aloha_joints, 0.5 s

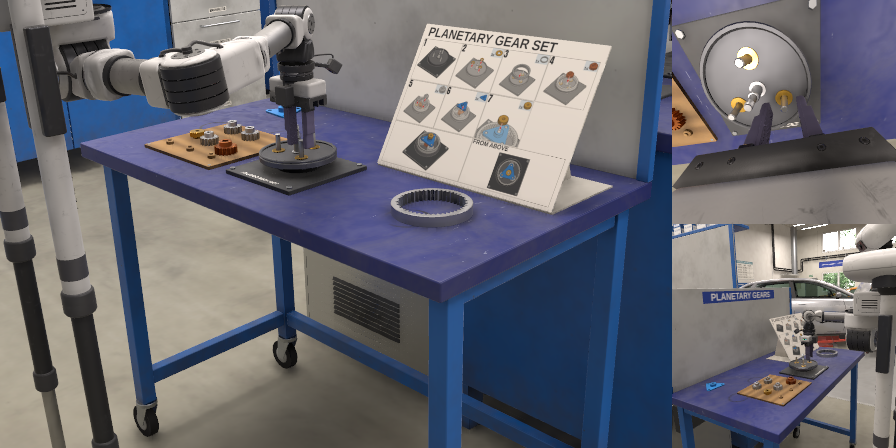R joints 89 93 -83 125 -84 94 -152, 589 -174 76, 0 -1 -100, 16 -99 1, 34. Torso joints 585. Base. Camera -322 -1540 549, 54 75 -37, 80 -60 -4
[1.555, 1.623, -1.440, 2.187, -1.458, 1.649, -2.661, 0.31, 0.585, 0.000, 0.000, 0.000]

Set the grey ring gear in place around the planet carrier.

[1.608, 1.669, -1.383, 1.999, -1.411, 1.701, -2.684, 0.68, 0.585, 0.000, 0.000, 0.000]
